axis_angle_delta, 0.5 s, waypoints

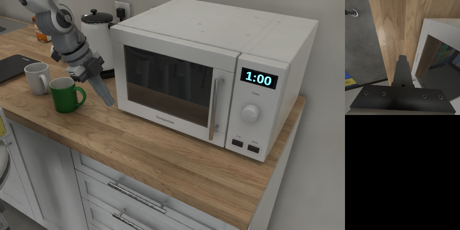R 217 379 136, 26 29 -92, 5 95 31, 0. Camera 719 -143 578, -42 71 -57, 86 51 1

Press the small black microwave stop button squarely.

position: 12.8 -0.6 -3.2; rotation: 0.94 -0.28 0.19 20.1
